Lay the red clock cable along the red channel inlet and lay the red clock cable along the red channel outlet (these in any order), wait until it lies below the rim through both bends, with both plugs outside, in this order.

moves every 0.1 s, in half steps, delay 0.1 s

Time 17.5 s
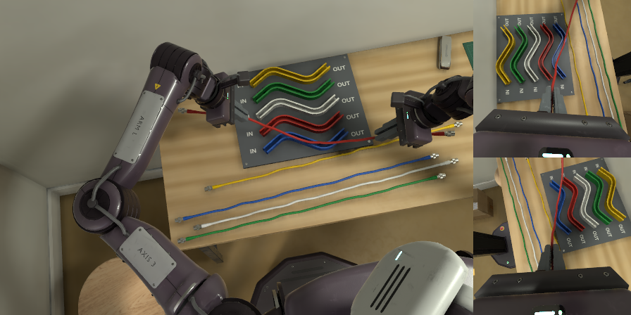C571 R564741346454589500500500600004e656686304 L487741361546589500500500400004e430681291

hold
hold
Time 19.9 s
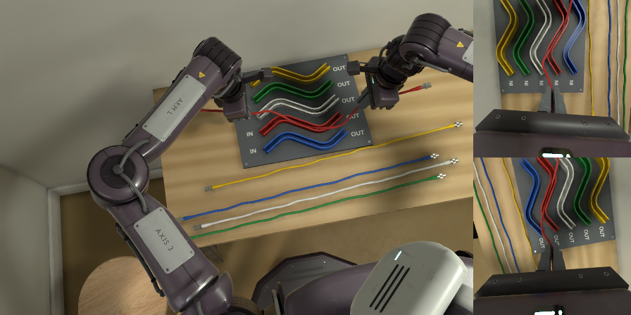C571 R557748371478598498492500600004e631670326 L488748365522598503509500400004e439664299

R484504531503486497500e449480519 L516504464497488503500
R482506527501486498500e447484518 L519506466499488502500
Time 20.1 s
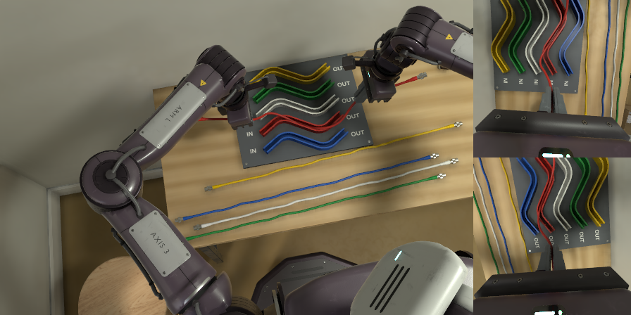C571 R556749375481598497486500599004e626667328 L489748361520598503515500401004e437664297

R480506525501488498500e446484516 L521506467500488503500
R480506525501488498500 L521508470499488502500
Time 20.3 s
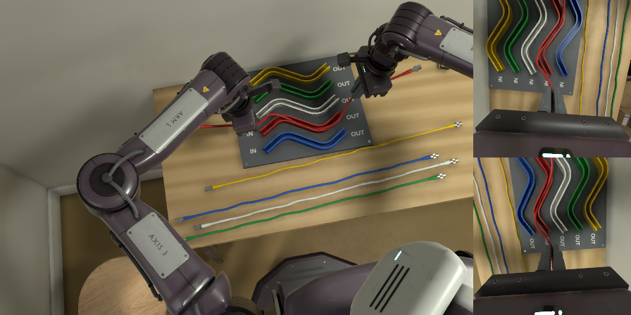C571 R554749379482598496481500598004e621665330 L491749358519598504519500402004e436665296

R482508524501490498500 L519508472500490500500
R487510521500492500500 L515508474500492500500
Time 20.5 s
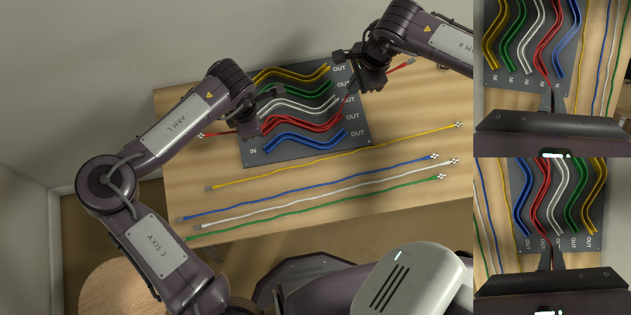C571 R552750382483598496477500597004e615663331 L493750355518598504524500403004e435665296

R491510519502494501500 L511510475500494500500
R494510516502496501500 L509512478500496497500
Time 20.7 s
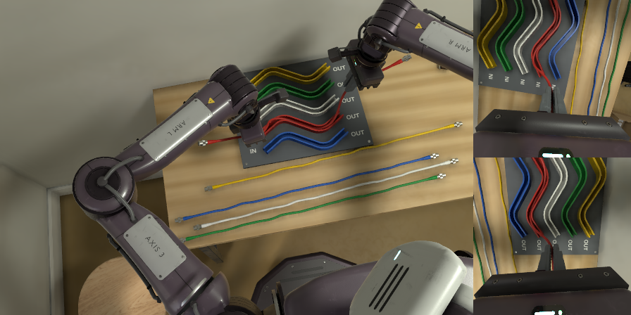C571 R551752385483598495474500596004e610664332 L495751352517598505527500404004e434666295

R498510514500496503500 L504512480500496497500
R498514511499496504500 L503512481501498496500
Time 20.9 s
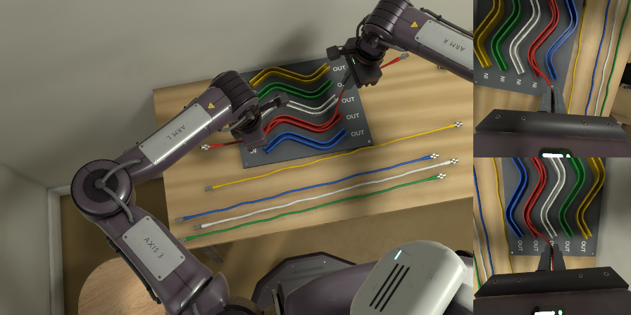C571 R550753386483598495473500596004e609665333 L495753350518598505528500404004e433667294

R501516511499496507500 L502516486501496493500
R503520508498494511500 L496520486502494489500
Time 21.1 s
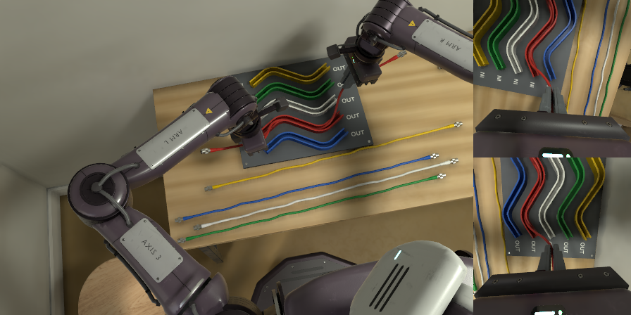C571 R550755388481598494471501596004e607666333 L495754349520598506529500404004e432668293

R509524505495490517500 L489526488506490484500
R517530502492486525500 L483530493510486477500
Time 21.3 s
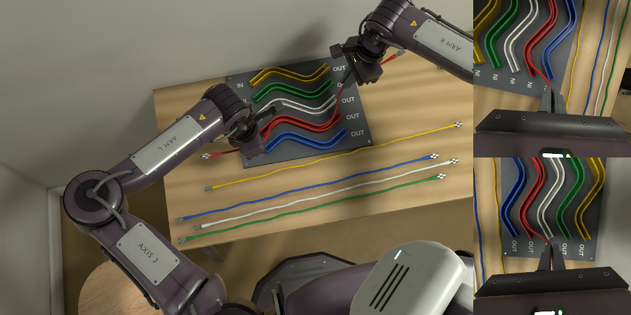C571 R551757389477597491468501595004e607668333 L494757347524597508532500405004e429670291

R524532500489484528500 L476532494512484471500
R525532498488484529500 L476530497511486470500
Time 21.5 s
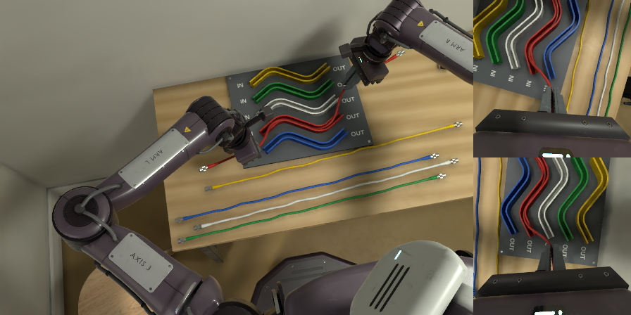C571 R553760389468594486462501593004e609671333 L492760347532594514538501408004e424674285

R525528496489488530500 L477528499512488471500
R525522496490494526500e496528502 L483524501511488475500
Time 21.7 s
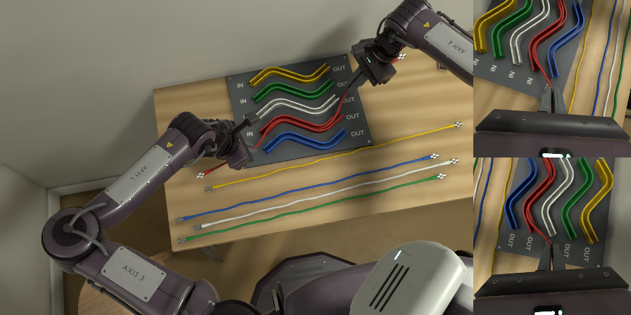C571 R556764389458589479456501590004e609675334 L490764347542588520543500410004e419678277

R525518496491500522500e503522500 L489520501509492478500
R527514497493506520500e513524498 L493516505510494480500
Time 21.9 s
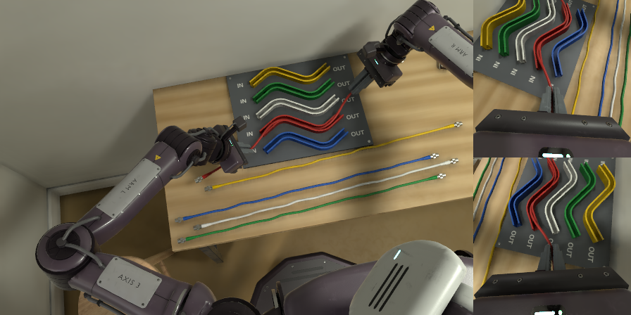C571 R558766388450583474454500589004e610678334 L488766348549583526547500412004e416681271

R530514497494508519500e518528495 L498516509510494482500
R530512500494510516500e518524495 L498514511509496484500
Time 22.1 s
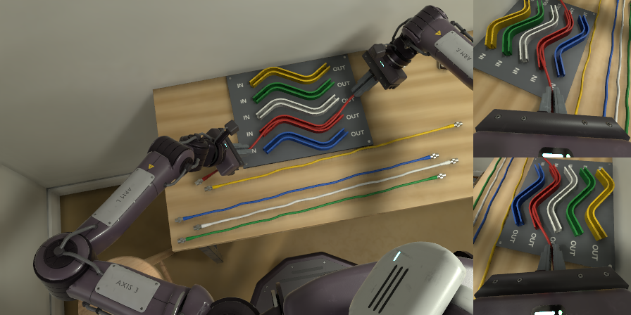C571 R560768387443577472456500590004e611680333 L487768349555577531549500413004e415683267

R528512501494510516500e519522493 L499512513509498484500
R526508501495510512500e515518495 L498508511506498487500
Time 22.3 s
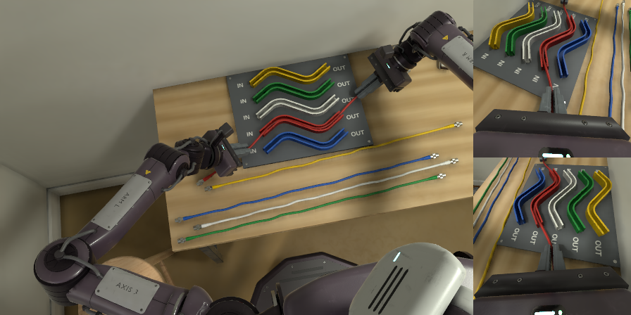C571 R562770387437573471458500591004e614683332 L487769350559573535551500414004e414685265

R520504499496508507500e508516497 L498506506505498491500
R511500499499506504500e504510498 L494504500502498494500
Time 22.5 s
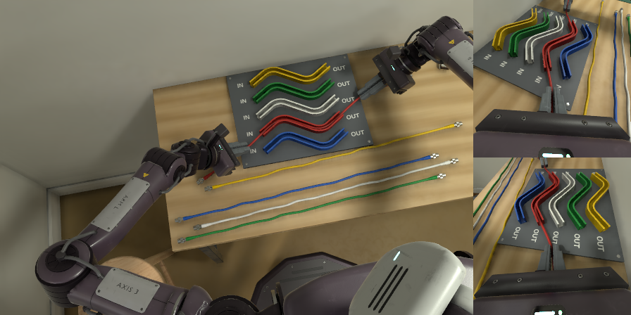C571 R564771387433569471461500592004e616685332 L486770352562569537551500414004e414686264

R504500495e503506500 L491500495
R497500492501502498500e504500498 L486500488500500500500
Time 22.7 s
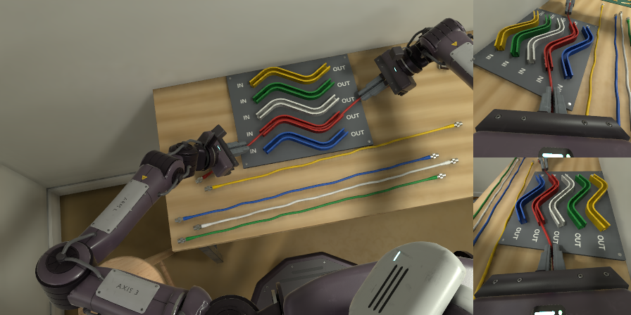C571 R564771386432567472462500592004e617686331 L486770352564567538552500415004e414687264

R488500487500502500500 L480502480500502500500
R480498483 L474504475
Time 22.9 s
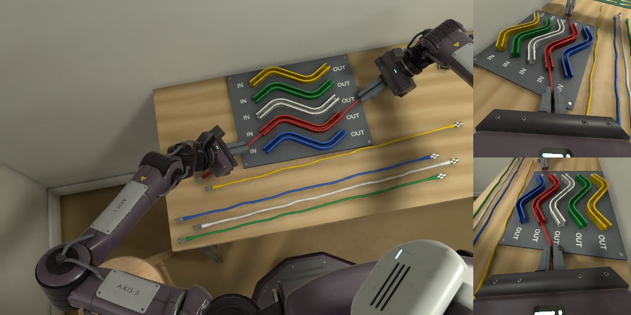C571 R563771385431567472462500593004e620685330 L485770351564566539551501414004e414687262

R477498480 L473504473
R480498483 L476502476
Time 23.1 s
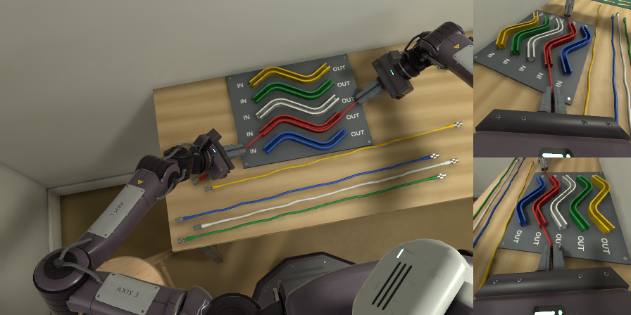C571 R561771384431567472463500593004e621685330 L483771350565566539551500414004e413686261

R485498487500500500500 L483502480
L488502487499500502500
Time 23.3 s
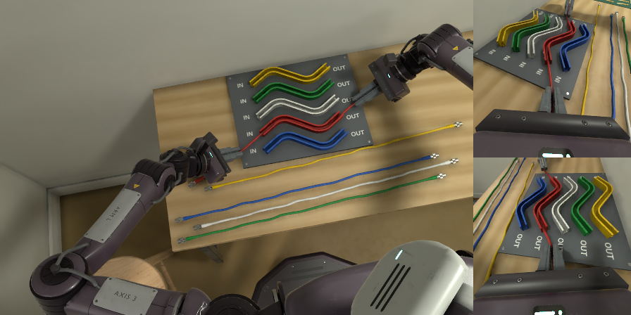C571 R559771382431567472463500593004e622685330 L481771348565566539551500414004e413686259

R498498496
hold
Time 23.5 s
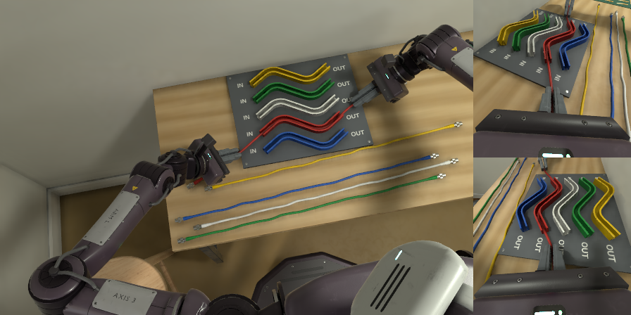C571 R559771382431567472462500593004e622685330 L481771347565565539551501414004e412686257

hold
hold
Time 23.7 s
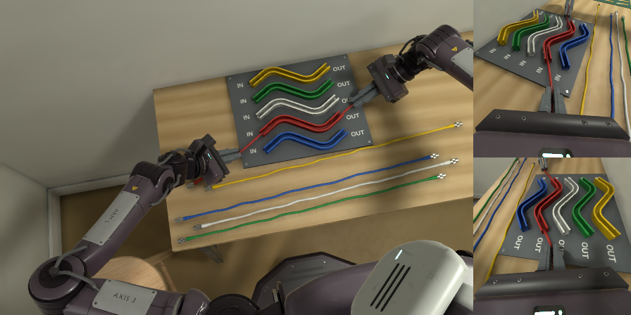C571 R559771382431567472462500593004e622685330 L481771347565565539551501414004e412686257

hold
hold
